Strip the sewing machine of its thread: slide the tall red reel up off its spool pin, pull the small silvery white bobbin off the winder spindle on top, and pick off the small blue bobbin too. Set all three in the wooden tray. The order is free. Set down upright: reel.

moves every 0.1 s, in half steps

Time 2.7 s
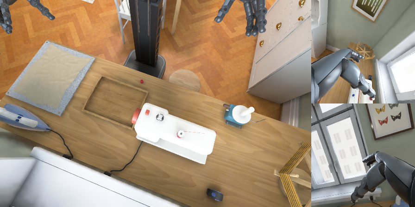C571 R410597346554542427440458432096t517487622i529606624m506607625r482607621e354621468 L557579328485547413402479505096t517513622i529394623m506393625r482393621e599587424

hold
Lm500502500
Lm500519499r501511502
Lm500544486r504542495
Li500501500m500555464r505563468
Lm500541458r504551450
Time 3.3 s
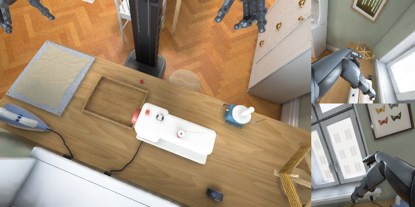C571 R409597346554542427440458432096t517487622i529606624m506607625r482607621e354621468 L557579328485547413402479505075t517513622i529395624m506447600r487450603e599587424

Lm500518470r501523457
hold
Lm500501494r500501493
Lm500500495r500499495
R500500500 L500500500
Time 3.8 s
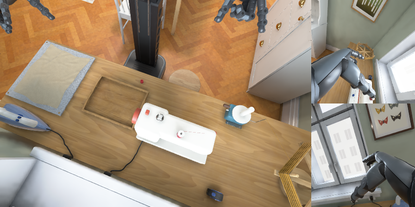C571 R409597346554542427440458432096t517487622i529606624m506607625r482607621e354621468 L557579328485547413402479505071t517513622i529395624m506456576r487460568e599587424

L500504498
L498510492502502502500
L496516488504502502500e498510486
L494522484506504502500e496514480
L490526478508504502500e496508478
